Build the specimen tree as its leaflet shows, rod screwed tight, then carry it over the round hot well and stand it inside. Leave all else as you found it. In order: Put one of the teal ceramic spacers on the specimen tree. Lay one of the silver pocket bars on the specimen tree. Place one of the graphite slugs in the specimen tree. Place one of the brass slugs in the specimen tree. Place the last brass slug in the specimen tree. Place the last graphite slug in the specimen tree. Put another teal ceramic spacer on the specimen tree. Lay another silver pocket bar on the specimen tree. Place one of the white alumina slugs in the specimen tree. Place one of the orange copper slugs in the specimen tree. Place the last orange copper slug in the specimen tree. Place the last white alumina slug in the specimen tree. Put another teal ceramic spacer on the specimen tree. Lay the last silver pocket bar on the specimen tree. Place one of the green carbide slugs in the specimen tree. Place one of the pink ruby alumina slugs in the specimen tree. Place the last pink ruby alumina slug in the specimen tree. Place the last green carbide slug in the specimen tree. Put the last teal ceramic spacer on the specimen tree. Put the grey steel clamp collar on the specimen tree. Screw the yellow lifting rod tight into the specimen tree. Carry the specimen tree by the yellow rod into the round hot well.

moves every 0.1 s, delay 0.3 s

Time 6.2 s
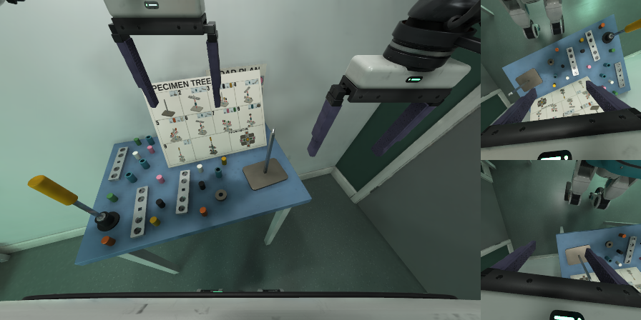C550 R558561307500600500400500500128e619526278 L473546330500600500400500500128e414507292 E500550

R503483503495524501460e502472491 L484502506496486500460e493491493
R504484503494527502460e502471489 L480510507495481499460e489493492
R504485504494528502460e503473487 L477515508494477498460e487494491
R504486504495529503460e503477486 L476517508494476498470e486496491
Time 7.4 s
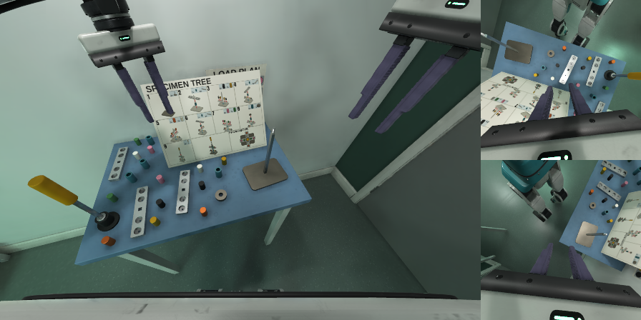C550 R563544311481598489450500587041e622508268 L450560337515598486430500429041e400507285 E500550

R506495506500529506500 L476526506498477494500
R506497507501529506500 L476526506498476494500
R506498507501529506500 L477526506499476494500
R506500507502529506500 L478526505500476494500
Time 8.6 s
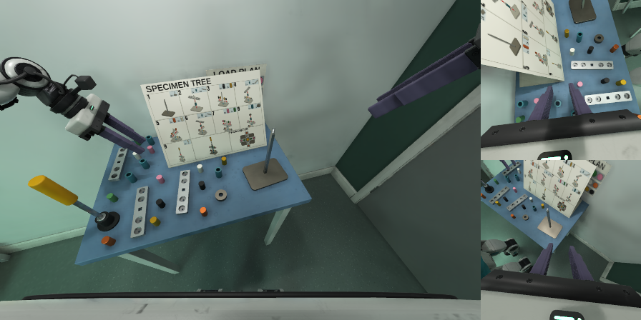C550 R570542320469588536575499566041e636517246 L420594345545588516535500406041e374528261 E500550

R502514504504522501500e499496501 L487521503503484497500
R501512503502514501500 L492516502502491498500
R501509501501507501500 L497511501501497500500
R501507500500503500500 L499506501
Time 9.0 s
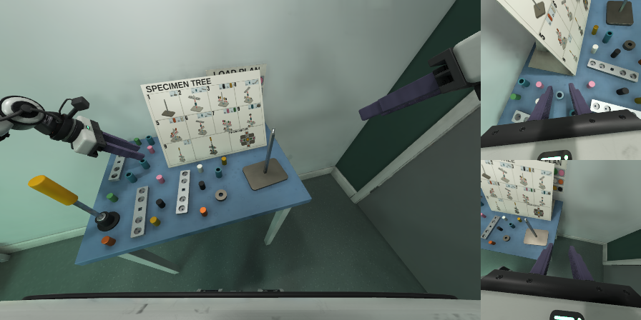C550 R572547323484583553596500528041e637519244 L412605347542583536565500424041e369532251 E500550

R500503500 L500502500500500500500
R500501500 L500501500
hold
hold
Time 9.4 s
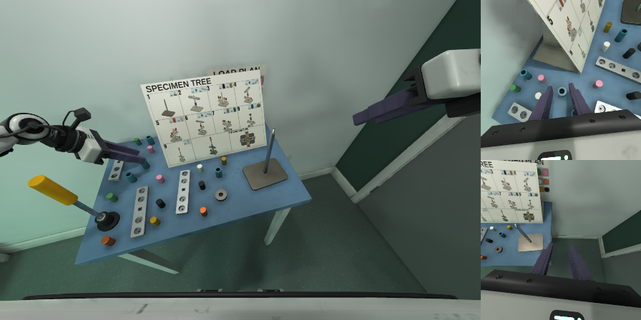C550 R572551323492582557599500514041e637518244 L410610348540582541571500429041e369534249 E500550

hold
L501510500
L503519500
L502519500500499500500
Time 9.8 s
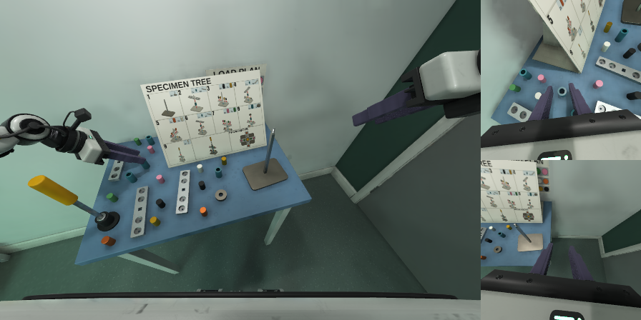C550 R572551323492582557599500514041e637519244 L410611348540582541571500430041e369534249 E500550

L501514500
L500508500
hold
L500501500
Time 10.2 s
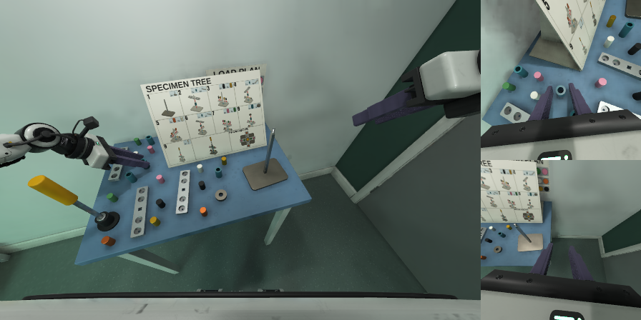C550 R572551323492582557599500514041e637519244 L411617348540582541571500430041e369535251 E500550

hold
hold
hold
L500500500500500500474
hold
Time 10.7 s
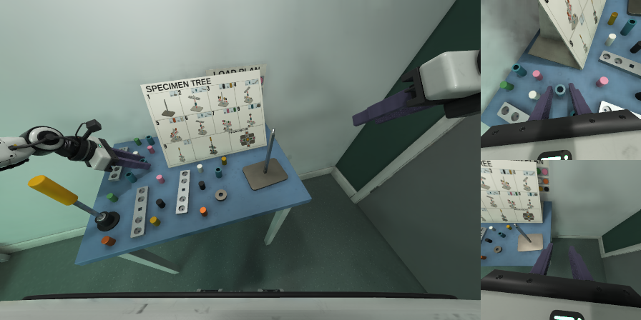C550 R572551323492582557599500514041e637519244 L411619348540582541572500430041e370536251 E500550

hold
hold
hold
hold
L500496500
